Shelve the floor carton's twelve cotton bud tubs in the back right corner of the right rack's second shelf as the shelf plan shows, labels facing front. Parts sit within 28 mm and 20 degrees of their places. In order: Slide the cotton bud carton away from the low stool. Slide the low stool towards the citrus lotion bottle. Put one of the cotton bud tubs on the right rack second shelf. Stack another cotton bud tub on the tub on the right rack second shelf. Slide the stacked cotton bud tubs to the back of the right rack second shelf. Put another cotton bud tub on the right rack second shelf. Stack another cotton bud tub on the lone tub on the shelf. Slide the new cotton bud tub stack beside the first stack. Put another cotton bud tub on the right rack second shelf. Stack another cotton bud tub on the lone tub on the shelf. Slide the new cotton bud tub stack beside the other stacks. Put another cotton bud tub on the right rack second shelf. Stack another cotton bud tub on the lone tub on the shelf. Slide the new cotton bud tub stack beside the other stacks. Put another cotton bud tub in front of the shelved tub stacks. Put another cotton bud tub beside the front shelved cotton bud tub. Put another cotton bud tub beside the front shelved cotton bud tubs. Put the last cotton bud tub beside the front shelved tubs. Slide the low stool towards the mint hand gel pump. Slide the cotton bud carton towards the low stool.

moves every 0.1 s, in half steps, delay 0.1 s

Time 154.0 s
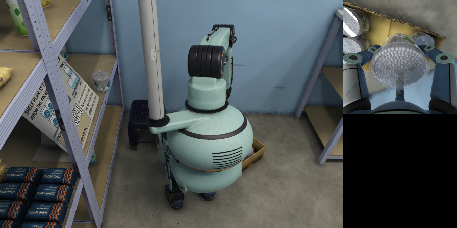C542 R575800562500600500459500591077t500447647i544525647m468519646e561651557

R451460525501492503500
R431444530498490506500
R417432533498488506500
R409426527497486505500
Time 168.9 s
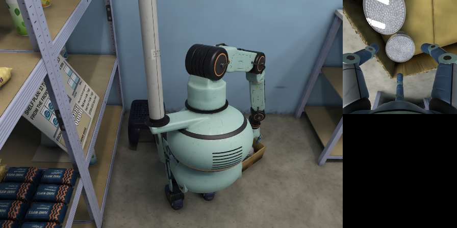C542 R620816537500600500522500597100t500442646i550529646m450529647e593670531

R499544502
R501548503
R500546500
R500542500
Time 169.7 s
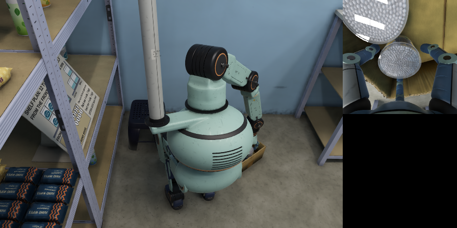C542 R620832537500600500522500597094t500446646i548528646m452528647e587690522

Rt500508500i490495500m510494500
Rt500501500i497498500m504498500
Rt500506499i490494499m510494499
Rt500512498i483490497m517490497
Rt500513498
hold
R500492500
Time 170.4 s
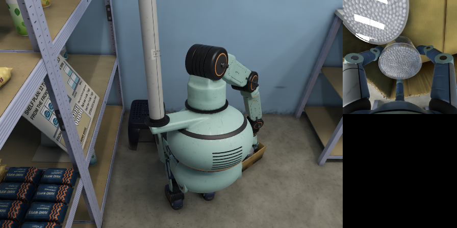C542 R620832537500600500522500597080t500453646i542524646m457524647e587690521

R499482502
R499468502
R502450501
R501424498
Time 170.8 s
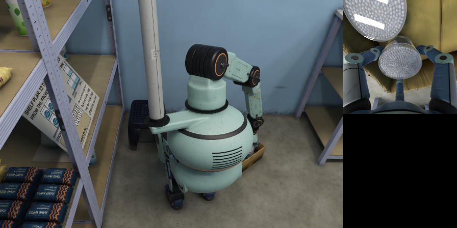C542 R620827537500600500522500597080t500453646i542524646m457524647e589685525

R498400499
R498384499
R499382497
R499404497
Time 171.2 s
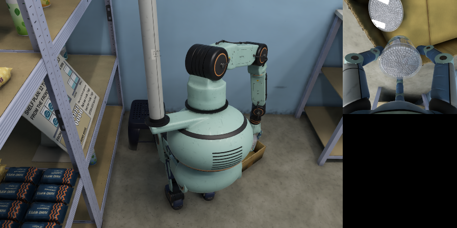C542 R620804537501600501522499597080t500453646i542524646m457524647e594662534

R497434498
R497468498
hold
hold
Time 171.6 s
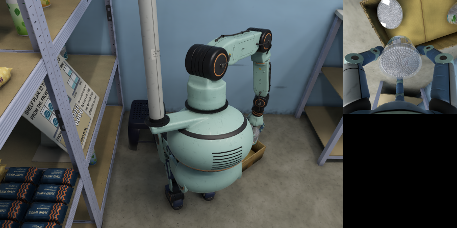C542 R620792537500600500522500597080t500453646i542524646m458524647e596646537

hold
R500498500 B504501500
B515505501
B526509501
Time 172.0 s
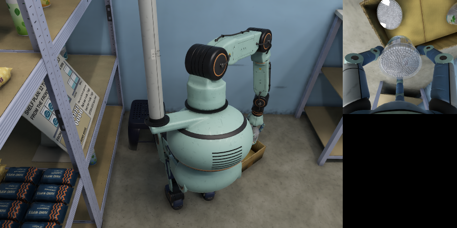C542 R619792538500600500522500597080t500453646i542524646m457524647e596646538

B528509501
B519506501
hold
hold
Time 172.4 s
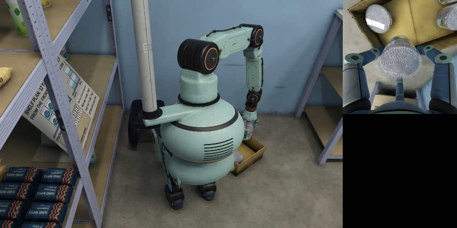C542 R613792547500600500522500598080t500453646i542524646m458524647e589646547

hold
hold
hold
R488494511500496500500
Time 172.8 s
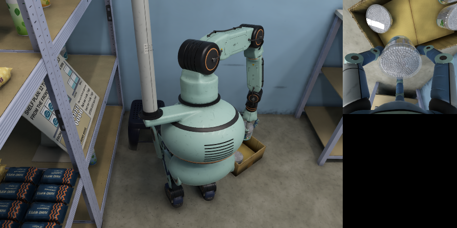C542 R613792546500600500522500598080t500453646i542524646m457524647e589646546

R472486522499488502500
R448474540496480502500
R427462554496472502500
R409454561494466501500
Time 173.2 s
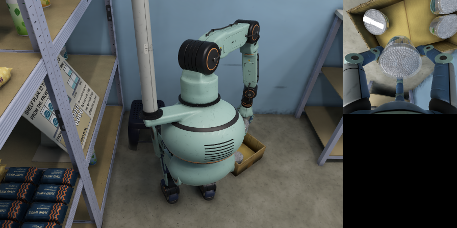C542 R605788553499600499511502599080t500453646i542524646m457524647e585643551

R401452558494464501500
R395450554495462504500
R391448549497462505500
R389448545498462503500
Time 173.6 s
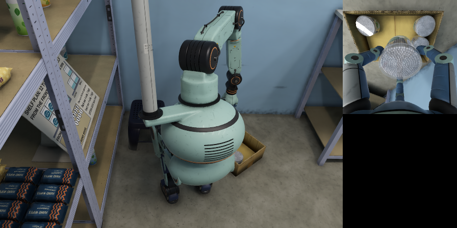C542 R583777566499600495482505598080t500453646i542524646m457524647e567632562

R391448539498462503500
R387448537498462503500
R387446534499462504500
R387448529499460504500
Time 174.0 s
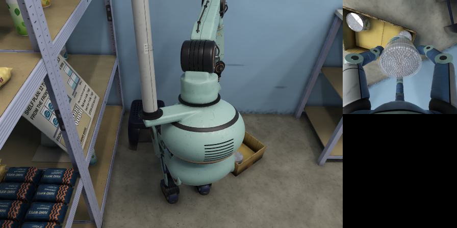C542 R558766574499600493455506589080t500453646i542524646m457524647e547619568

R387448527502460504500
R385448525502462504500
R385446523501462506500
R386446521501460506500
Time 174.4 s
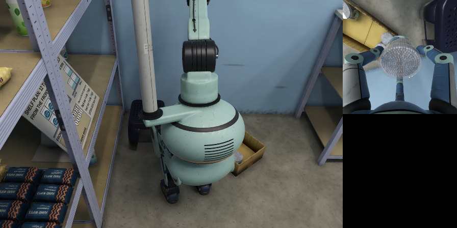C542 R533754580499600494430503571080t500453646i542524646m457524647e529608568

R384446520504460505500
R383448519504460505500
R384448517501462506500
R379448516501462506500
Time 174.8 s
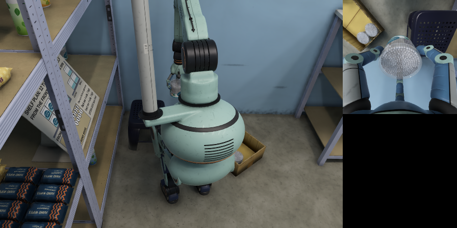C542 R508743585497600496412499547080t500453646i542524646m457524647e512598563

R382450513502462504500
R381450510502462504500
R381450508502464504500m516489497
R380448505502464504500
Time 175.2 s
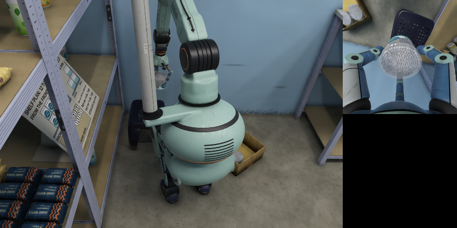C542 R482731588496600496402497519080t500453646i542524646m457524647e499591557

R381448503502466501500
R384448500500468500500
R383446497502468501500
R385444494503470499500
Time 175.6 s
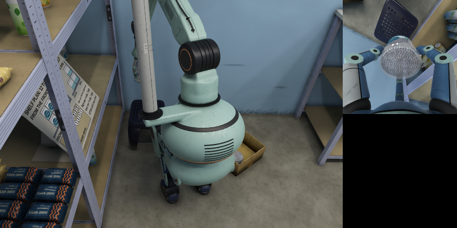C542 R456720588497600496400496493080t500453646i542524646m457524647e488587550

R386442492503470499500
R387442495504472498500
R388444501504476498500
R392462520504482498500
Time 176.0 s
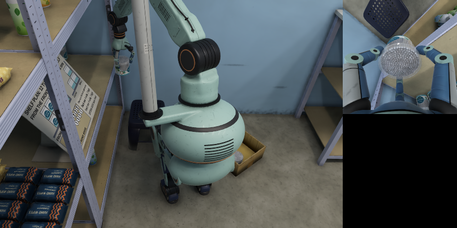C542 R430707587499600498404499471080t500453646i542524646m457524647e478586543

R400484543503488499500
R416506559502494501500
R434520561
R454530549i485489497m517491497
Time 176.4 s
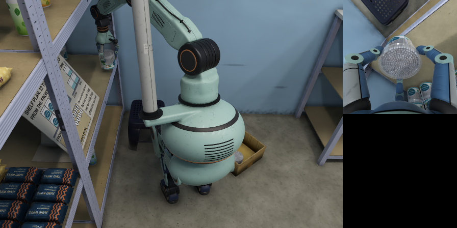C542 R410705597501600499407500464080t500453646i542524646m457524647e468601544

R470536533
R486532517
R495524507
R499514502
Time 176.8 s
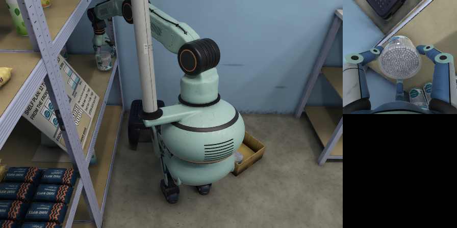C542 R405712603500600499407500464080t500453646i542523646m458524647e463619546

R499506502
R500502500502500501500
hold
hold
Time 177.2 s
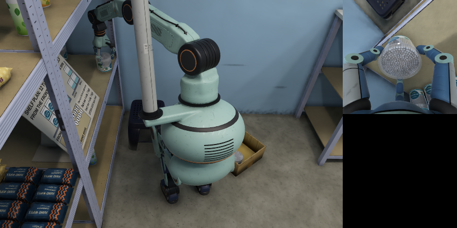C542 R405714603500600500407500464080t500453646i542523646m458524647e463620546

Ri483491497m516490497
R500500500t500509499i487493498m512492498
Rt500503500i496498500m504497500
Rt500499500i501500500m499501500
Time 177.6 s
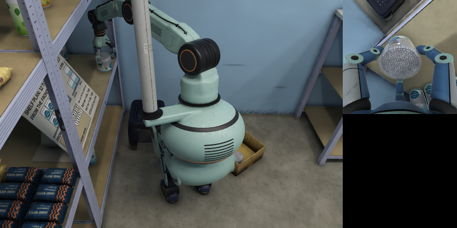C542 R405714603499600500407500464080t500452646i542524646m457524647e463620546

Rt500497500i503501500m498502500
Rt500495500i504502500m496503500
Rt500494500i504503500m496503500
Rt500496500m498501500
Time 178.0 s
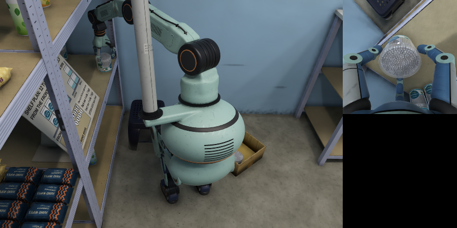C542 R405713603499600500407500464088t500448647i545525647m454526647e463620546

Rt500499500i501501500
R500498500t500495500i504503500m496502500
R500486500
R500470500t500496500
R498456499502504501500
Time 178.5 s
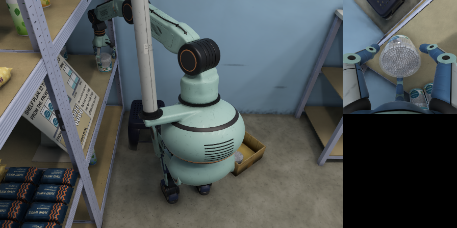C542 R405712603499600500407500464099t500442647i550528647m450528647e463619546

R501450498502510504500t500509500i495497500m505497500
R512460494502520508500t500515500i490494500m510494500
R522474489502530511500t500513500i490494500m510494500
R533488484504540515500i490494500m510494500
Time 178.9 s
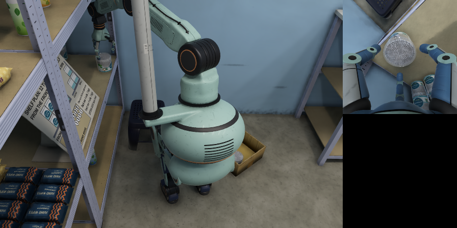C542 R405703603496600502404497472090t500449647i547527647m453527647e466608545

R542496478503546517500t500504500i496498500m504498500
R549500475500550517500t500504500i496498500m504498500
R548506477499550516500t500501500
R540516481496548512500t500504499i493496499m507496499
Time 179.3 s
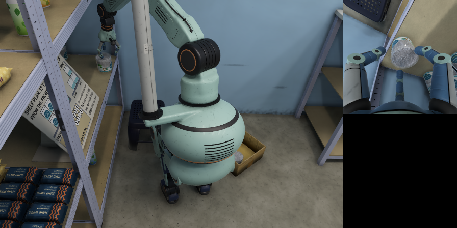C542 R414701598486599507401486505072t500457647i539522647m461522647e474591543

R529526486493546510500t500502500i497498500m503498500
R516534491493538507500t500506499i494496499m506496499
R505538496493530503500t500501500i501500500m499500500
R500538500497516501500i501501500m499501500
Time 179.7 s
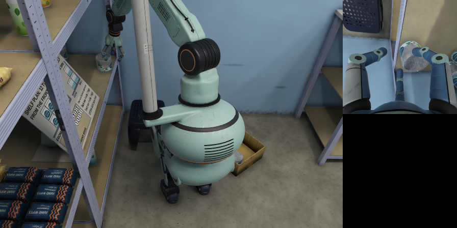C542 R420707595481598510410479539062t500461646i534519646m466519646e477587543

R500534500499506502500
R500528500
R497518501500502500500t500499500
R491508503
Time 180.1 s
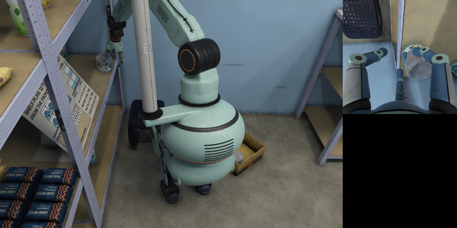C542 R420714595481598510414479546063t500461646i534520646m466520646e476592545

R483502508
R477500513
R470500516502498501500
R458502522504498505500
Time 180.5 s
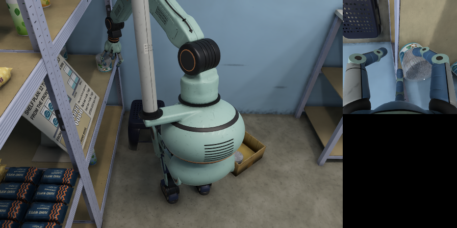C542 R417715597482598510414479547064t500460646i534520646m466520646e474595545

R447502527504500508500
R436502533505502513500
R428504538509500518500
R424504540511500522500
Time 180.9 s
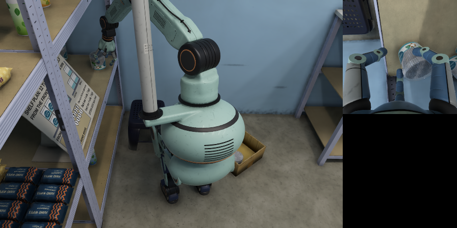C542 R405715603476596513415473546064t500460646i535520646m465520646e470603546

R421506540513500526500
R423506542517500529500
R424506540518500530500
R424506540517500531500
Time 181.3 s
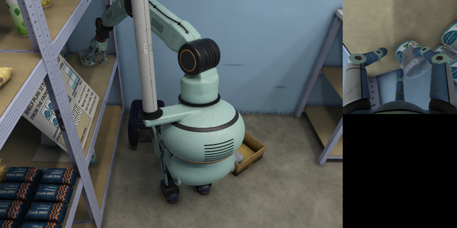C542 R388717612460589521422454542064t500460646i535520646m465520646e466614547

R428508538517500531500
R438508533517500529500
R450504526513500523500
R468502519508500517500
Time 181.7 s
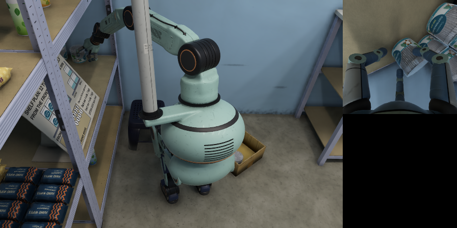C542 R372718620442575531434434536064t500460646i535520646m465520646e463629548

R482502512506500512500
R491502506
hold
hold
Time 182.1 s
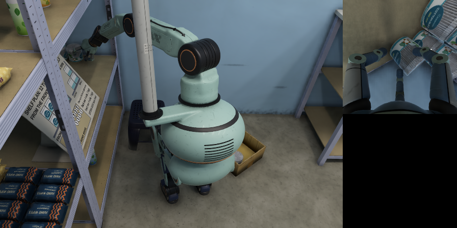C542 R367718623436568535440427532064t500460646i535520646m465520646e462635547

R499500502
hold
hold
R510500492496500495500
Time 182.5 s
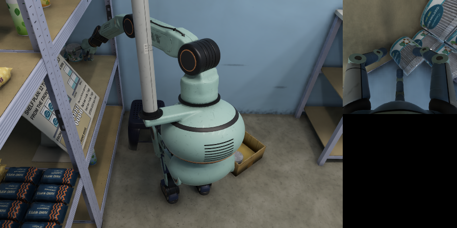C542 R367718624436568535440427532064t500460646i535520646m465520646e462636547

R526498484492498487500t500493500i506503500m494503500
R553492469487498477500t500482500i516509500m484509500
R581492456481498468500t500476500i522513500m478513500
R601486448478500461500t500480500
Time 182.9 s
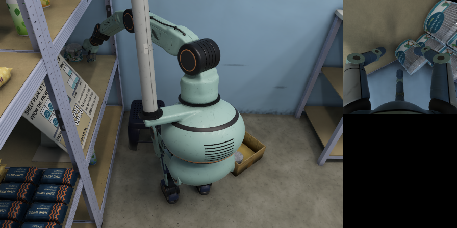C542 R373718620442576530433435536077t500453646i540523647m460523647e463627548

R611484445480500459500
R617486450480500462500i504502500
R623494456479502466500
R625510470482504473500
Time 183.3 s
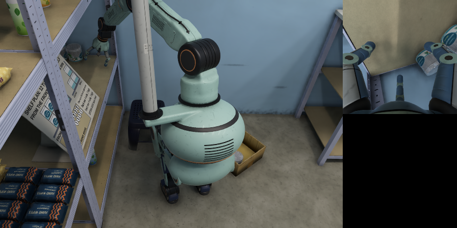C542 R397715608464592518419460543116t500433646i557533647m443533647e469606547

R624528486484504481500m499500500
R620546502484506489500
R620558512486508495500
R615564516488510499500
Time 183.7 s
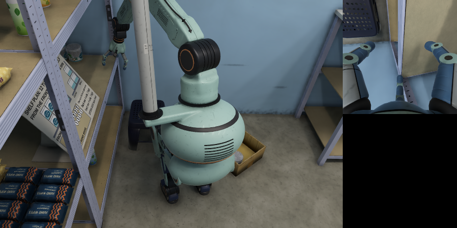C542 R424721604478597507417477550117t500433646i558533647m442533647e478599551

R614568515490512500500
R611570511491512499500
R610570506492512497500
R611572501494512498500
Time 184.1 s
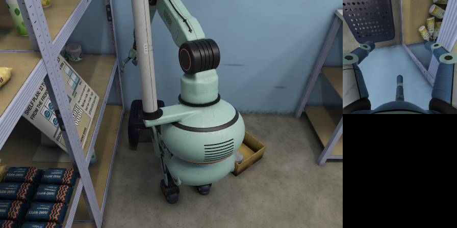C542 R449735606478597501421481559117t500433646i558533647m442533647e488605559

R609572497495512497500
R609570493493512495500
R611572487493514495500
R612570485495514497500
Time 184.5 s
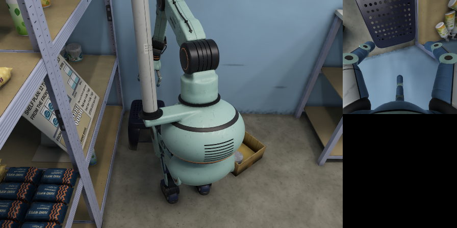C542 R473751605479598498427486566117t500433646i558533647m442533647e499614566

R611568487496516495500
R613566488498516496500
R613562488501516496500
R617560488502518494500
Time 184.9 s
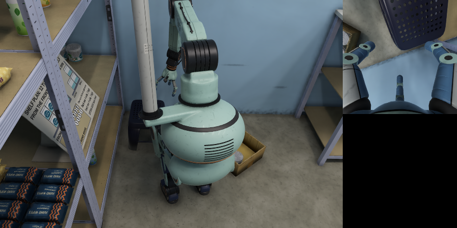C542 R498766602481598497435489575117t500433646i558533647m442533647e511624570

R619558490502518494500
R619554490503520492500
R618550491506520492500
R618548491507518490500
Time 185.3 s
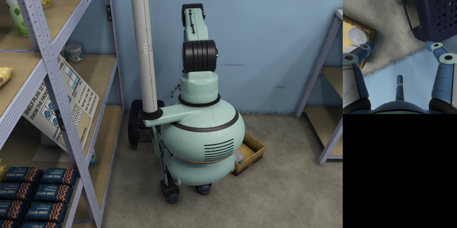C542 R524779599485599501445491583117t500433646i558533647m442533647e527635572

R619548490507518490500
R618548487505520489500
R616550480505520489500
R615556475505518489500
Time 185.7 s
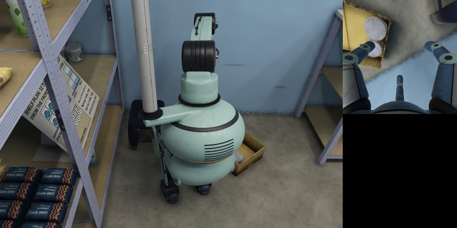C542 R550790597492599507457491590117t500433646i558533647m442533647e542645570

R607562472504518488500
R590572472502516489500
R569576474503512492500
R540562484502506494500
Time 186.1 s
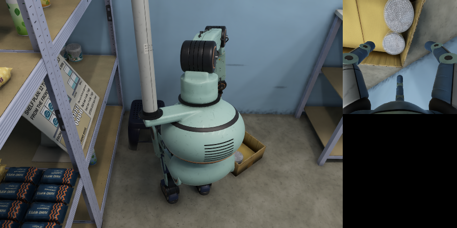C542 R574804590501600509469492595117t500433646i558533647m442533647e555659564

R516544494
R503524499
hold
hold
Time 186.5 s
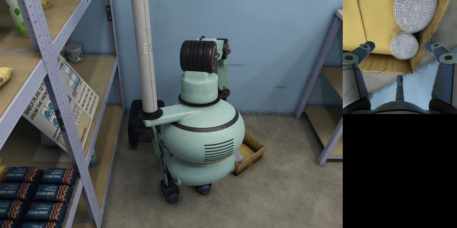C542 R579814588504599510472492596117t500433646i558533647m442533647e557670559

hold
hold
hold
R500518500
R500538500
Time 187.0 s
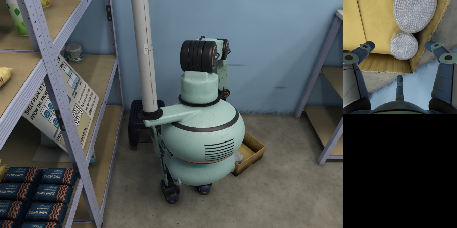C542 R579814588504599510472492595117t500433646i558533647m442533647e557670559

R499550497
R500554500
R499554502
R499546502
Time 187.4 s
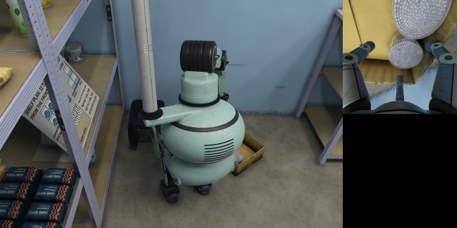C542 R579826588504600509471492596117t500433646i558533647m442533647e556682553

R500532500
R500522500t500506500i496498500m505497500
Rt500513500i490495500m511494500
Ri490495500
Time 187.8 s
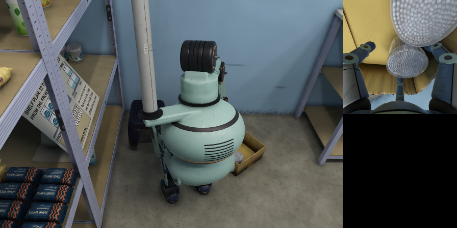C542 R579832588504599509472492596112t500436646i556532647m444532647e554694545

Ri490495500m511494500
Rt500504500i502501500m511494500
Rt500503500m501499500
Rt500505500m499501500
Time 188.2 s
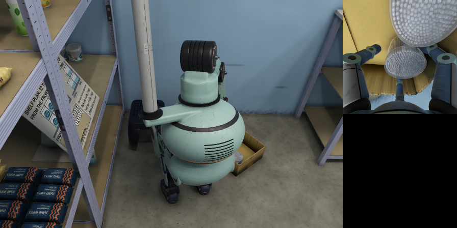C542 R579832588504599510471492595092t500447647i550529647m455525647e554694545

Rt500507500
Rt500511500
Rt500501500i496498500m505497500
Rt500504499i489494500m513493499
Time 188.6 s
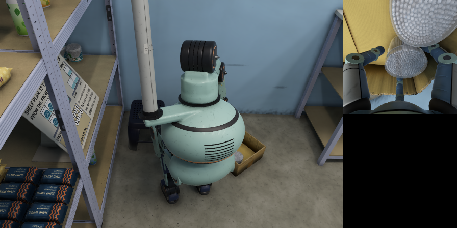C542 R579832588504599510471492595089t500456647i552530647m454527647e554694545

Rt500504500i492496500m509495500
Rt500503500i497499500m503499500
Rt500506499i490496500m509497499
Rt500511498i483492499m516493497
Rt500511498i481491499m518492497
Rt500510498
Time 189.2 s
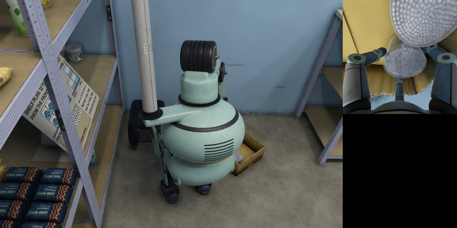C542 R579832588504599510471492596080t500460646i550527647m458522646e554694545

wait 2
R500494500
R500482500
R501466503
R502450501
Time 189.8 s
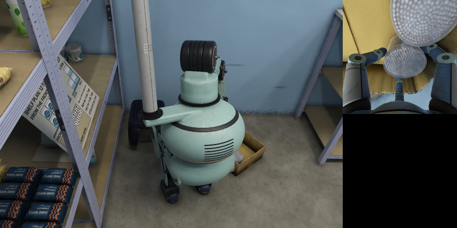C542 R579830588504599510471492595080t500460646i549527647m458522646e555691547

R500424500
R501400498
R501382498
R501380496
